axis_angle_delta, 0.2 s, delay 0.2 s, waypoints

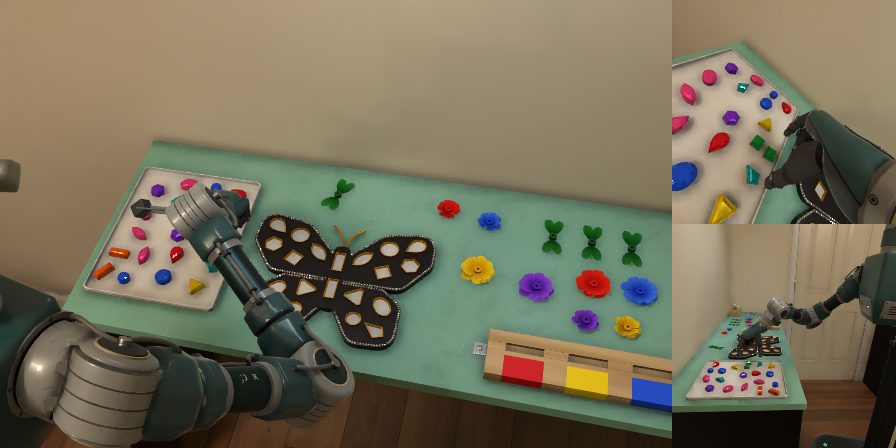R 528 25 831, 3 0 -100, 95 30 3, 47, tips 15 4 127, 15 89 125, 6 44 74, -10 40 66, -22 39 59. Base. Camera -218 -618 1967, 57 31 -76, 44 -90 -4

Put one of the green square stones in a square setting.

position: 0.0 0.1 -0.6; rotation: 0.40 -0.43 -0.81 0.6; gripper: 3.0; thumb: 0.0 0.9 -0.2; index: -0.1 -1.7 0.0; middle: 0.0 0.0 0.0; ring: 0.0 0.0 0.0; little: 0.0 0.0 0.1
base: 0.0 -0.1 0.0
